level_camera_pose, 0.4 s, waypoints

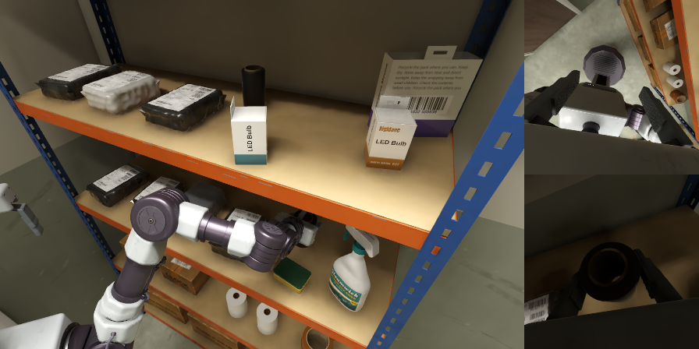R 125 628 568, 43 54 72, 85 2 -53, 69. L -628 517 434, 0 100 0, 96 0 29, 104. Camera 1686, -1 62 79, 100 2 0
R531657392543554572585502447069 L343629359500600500596500529104

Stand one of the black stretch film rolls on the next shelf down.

R534663409536555575590500456059
